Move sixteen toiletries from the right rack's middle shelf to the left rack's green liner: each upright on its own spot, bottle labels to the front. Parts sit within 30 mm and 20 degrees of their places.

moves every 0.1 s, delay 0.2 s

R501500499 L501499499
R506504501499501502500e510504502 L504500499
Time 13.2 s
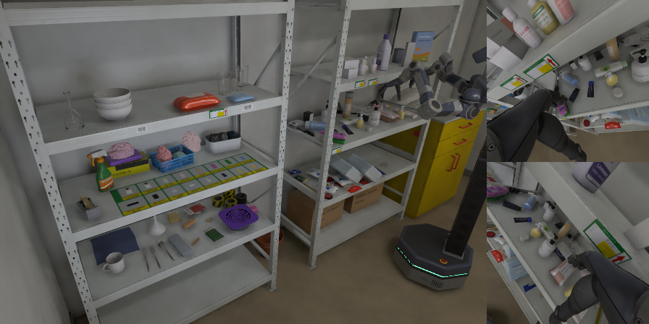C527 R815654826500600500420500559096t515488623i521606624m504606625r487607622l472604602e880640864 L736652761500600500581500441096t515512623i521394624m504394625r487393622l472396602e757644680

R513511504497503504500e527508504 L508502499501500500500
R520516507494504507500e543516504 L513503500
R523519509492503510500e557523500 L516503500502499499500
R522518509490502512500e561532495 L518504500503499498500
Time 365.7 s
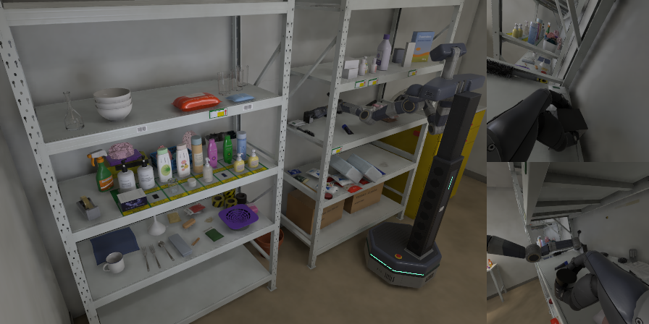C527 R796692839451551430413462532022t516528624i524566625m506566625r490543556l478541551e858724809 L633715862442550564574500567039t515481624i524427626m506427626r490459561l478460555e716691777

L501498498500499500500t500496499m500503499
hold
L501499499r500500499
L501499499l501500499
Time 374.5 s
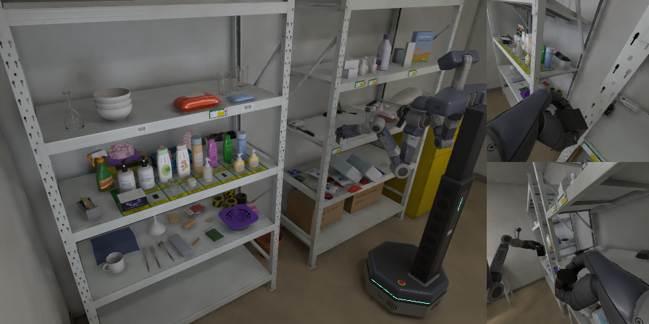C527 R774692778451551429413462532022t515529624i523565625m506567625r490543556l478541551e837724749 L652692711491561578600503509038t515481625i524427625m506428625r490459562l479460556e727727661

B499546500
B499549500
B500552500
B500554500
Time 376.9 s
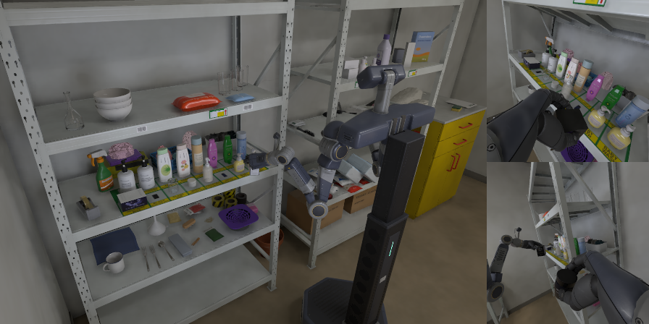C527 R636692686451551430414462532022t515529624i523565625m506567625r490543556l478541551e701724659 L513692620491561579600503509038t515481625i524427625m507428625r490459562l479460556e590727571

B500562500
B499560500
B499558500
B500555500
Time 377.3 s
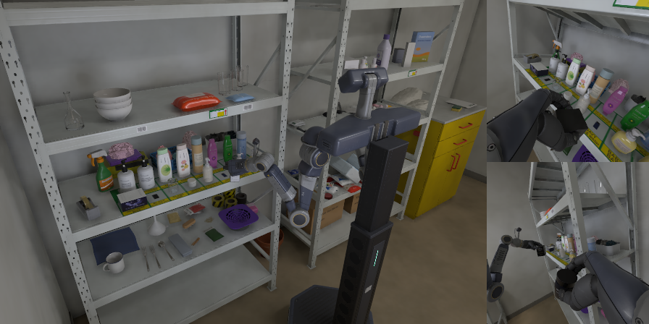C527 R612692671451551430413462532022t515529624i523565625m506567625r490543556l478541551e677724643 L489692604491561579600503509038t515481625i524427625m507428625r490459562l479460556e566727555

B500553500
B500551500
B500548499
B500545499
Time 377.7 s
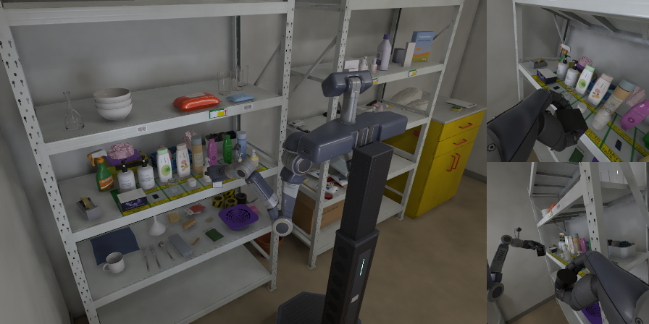C527 R592692657451551430414462532022t515529624i523565625m506567625r490543556l478541551e656724630 L469692591491561579600503509038t515481625i524427625m507428625r490459562l479460556e545727541

B499542500
B499539501
B500535500
B500532500
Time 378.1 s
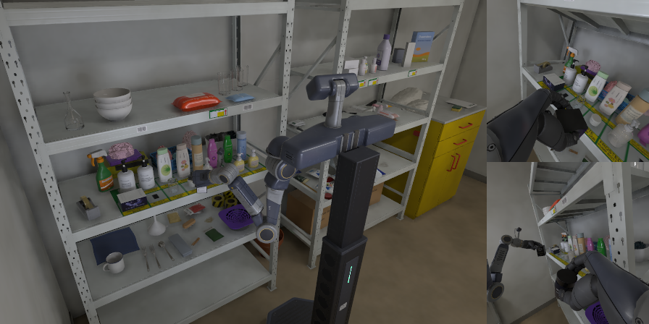C527 R575692647451551430413462533022t515529624i523565625m506567625r490543556l478541551e639724618 L452692580491561579600503509038t515481625i524427625m507428625r490459562l479460556e528727530

B500529500
B500526500
B500522500
B500518500
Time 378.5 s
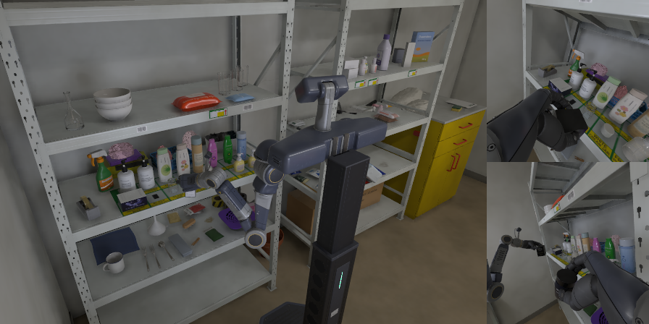C527 R563692639451551430414462533022t515529624i523565625m506567625r490543556l478541551e626724610 L441692572491561579600503509038t515481625i524427625m507428625r490459562l479460556e515727522

B500514500
B500510500
B500506500
hold
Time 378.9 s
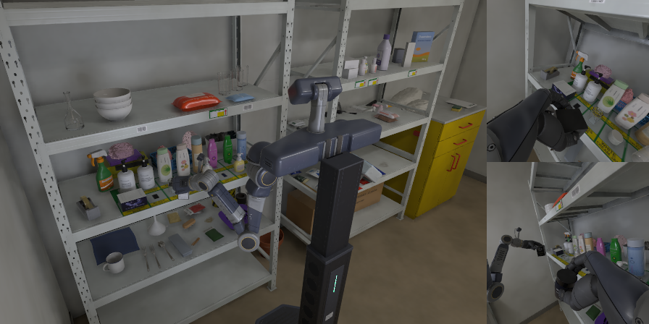C527 R557692635451551430413462532022t515529624i523565625m506567625r490543556l478541551e619724606 L434692568491561579600503509038t515481625i524427625m507428625r490459562l479460556e508727518

hold
hold
hold
hold
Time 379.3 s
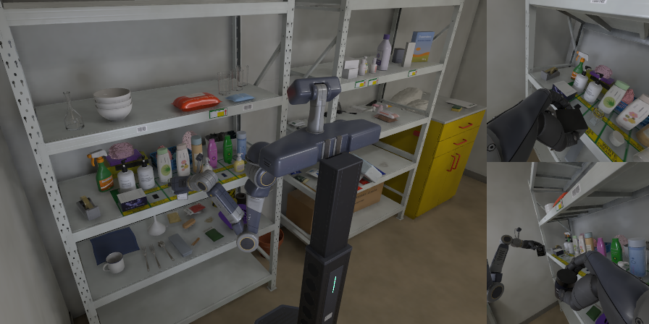C527 R557692635451551430414462533022t515529624i523565625m506567625r490543556l478541551e618724605 L434692568491561579600503509038t515481625i524427625m507428625r490459562l479460556e507727517

hold
hold
hold
Rt504523492m500488495
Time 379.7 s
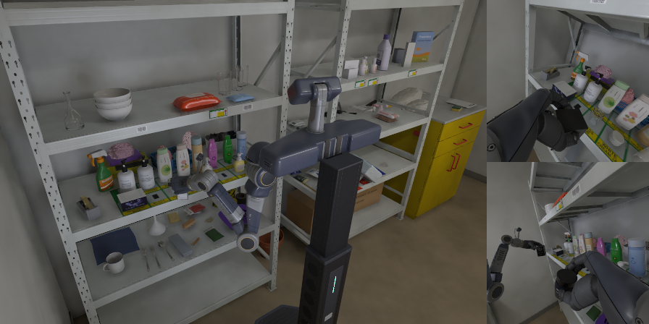C527 R557692634451551430414462533022t515529624i523565625m506567625r490543556l478541551e618724605 L434692568491561579600503509038t515481625i524427625m507428625r490459562l479460556e507727517

hold
hold
hold
hold
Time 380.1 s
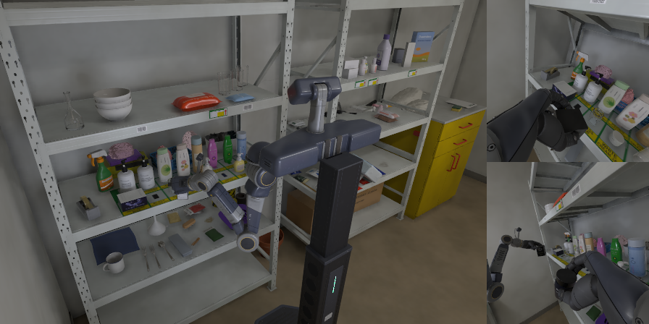C527 R557692635451551430414462533022t516528624i523565625m506566625r490543556l478541551e618724605 L434692568491561579600503509038t515481625i524427625m507428625r490459562l479460556e507727517

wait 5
Rt501523492m500489496
hold
hold
hold
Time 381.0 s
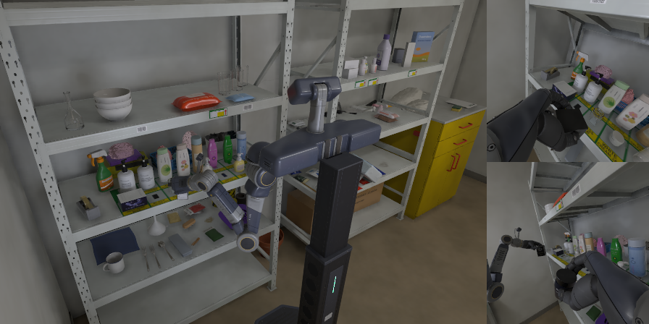C527 R557692635451551430414462533022t516528624i523565625m506566625r490543556l478541551e618724605 L434692568491561579600503509038t515481625i524427625m507428625r490459562l479460556e507727517

hold
hold
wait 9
R491497503500501499500 L496499503500499500500
R480494507500503498500 L490500508500498500500
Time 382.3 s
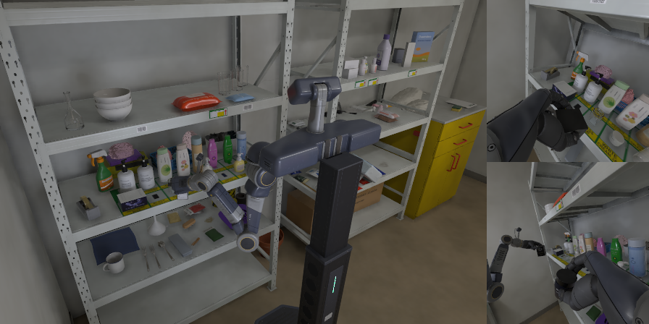C527 R557692635451551430414462533022t515528624i523565625m506567625r490543556l478541551e618724605 L434692568491561579600503509038t515481625i524427625m507428625r490459562l479460556e507727517

R469492510501505495500 L485500512501496500500
R463491512501506492500 L481501515501495500500
R460490513500508490500 L479501517501492499500
R460489514500509487500 L477502519502490499500
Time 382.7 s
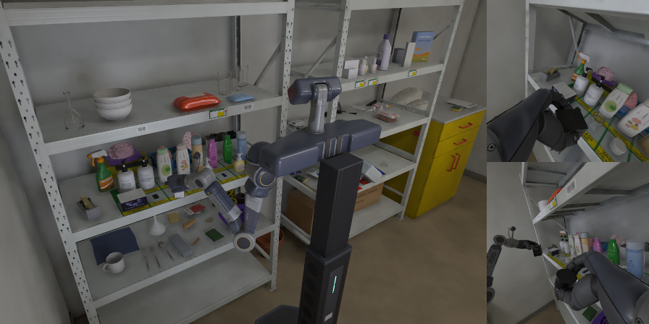C527 R546690639451555433413467537022t515528624i523565625m506567625r490543556l478541551e617722610 L428692572488561578599503513038t515481625i524427625m507428625r490459562l479460556e504726516

R461490513500510486500 L476505520502489499500
R462492511501510486500 L475508520502489499500
R460496510502511487500 L476511519502489500500
R457501509503513488500 L477513518501489501500e489496506
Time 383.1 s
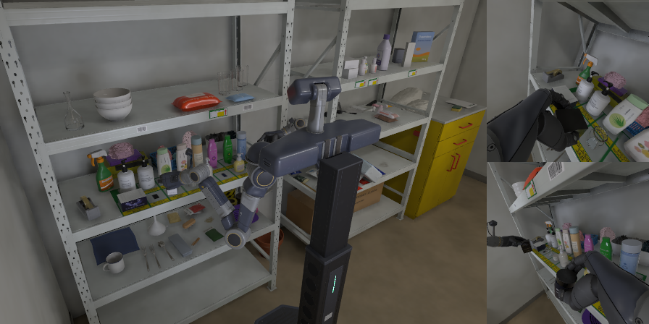C527 R528686645454564439414484548022t515528624i523565625m506567625r490543556l478541551e614715625 L417694582478559577596500528038t515481625i524427625m507428625r490459562l479460556e497724518

R456507507505514490500 L477513518500490501500
R455511506506514493500e479487512 L478512517500491500500
R454515506506514495500 L480511516500492500500
R456517506505513495500 L481509515500493501500
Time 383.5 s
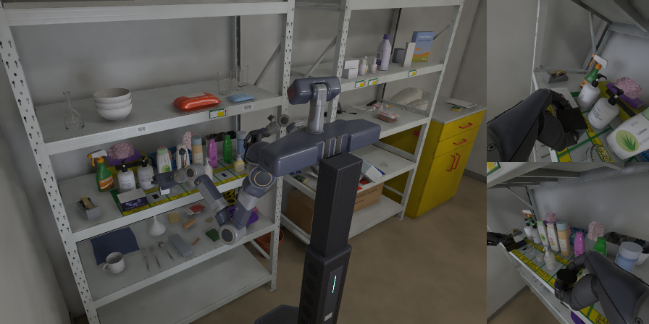C527 R509688650456575451422496563022t515528624i523565625m506567625r490543556l478541551e605706636 L405700590466559573591500542038t515481625i524427625m507428625r490459562l479460556e491723521

R459519505504511496500 L483509514500493501500
R462519505504510496500 L485509513500493500500
R467520504504510496500 L488510510500495500500
R473520504503509496500 L492511507500496500500
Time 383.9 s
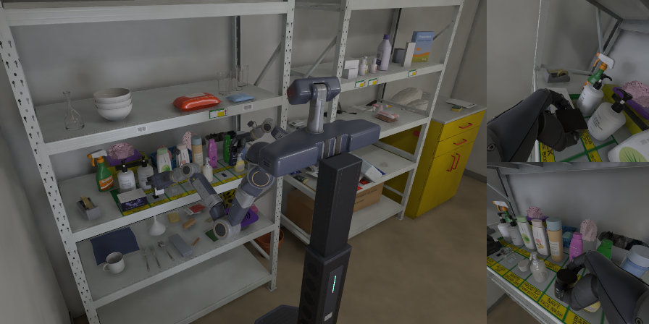C527 R489696653455581463434497575022t515528624i523565625m506567625r490543556l478541551e594702638 L396705597457559569585501552038t515481625i524427625m507428625r490459562l479460556e485720526

R481522502502506497500 L496512503
R489522501501504498500 L500513501
R496520501 L502511500
R500517500e503504497 L502508500
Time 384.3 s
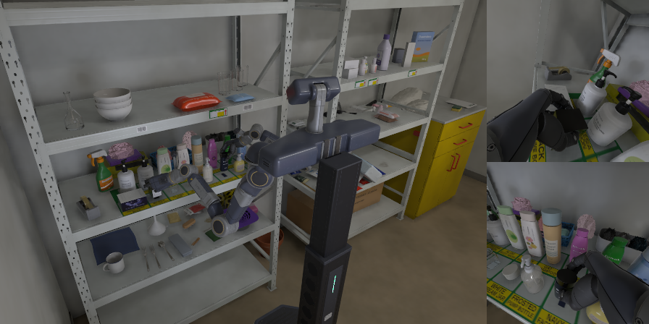C527 R477706655456585471442497581022t515528624i523565625m506567625r490543556l478541551e585700637 L392711600454559567583501556038t515481625i524427625m507428625r490459562l479460556e484719529

R502514500 L502507500
R502509500 L502506499
R502505499
hold
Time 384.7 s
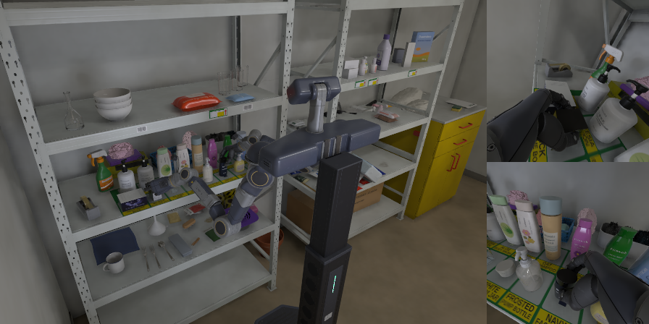C527 R477714656456585472443498582022t515528624i523565625m506567625r490543556l478541551e586702635 L392715600454559567583501556038t515480625i524427625m507428625r490459562l479460556e486720528

hold
hold
hold
hold
